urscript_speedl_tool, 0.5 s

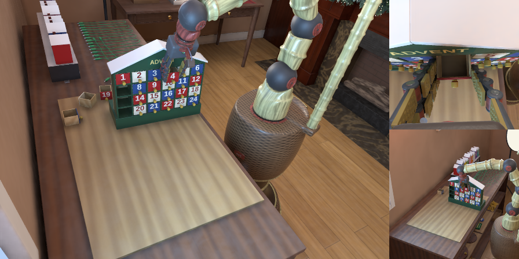R -25 524 913, -18 90 39, 91 0 41, 49. Camera 778, 7 65 76, 99 -11 0

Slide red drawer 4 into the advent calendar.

speedl(in_tool([0.001, 0.001, 0.000, 0.00, 0.00, 0.00]), a=5)
rq_move(131)
